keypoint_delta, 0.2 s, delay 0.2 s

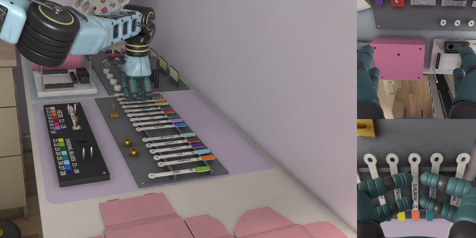R -84 422 976, 0 100 0, -37 0 93, 8, tips 19 -12 109, 19 12 109, -19 12 109, -19 -12 109. L -259 193 1293, 0 100 0, 38 0 -92, 112, tips 19 66 131, 19 -66 131, -19 -66 131, -19 66 131. Base. Camera 1216, 3 43 90, 100 -8 0

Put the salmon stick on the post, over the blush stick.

R501510499497499507503499492t500505500i500495500m500496500r500504500 L500500500500500500500500500 B500500500
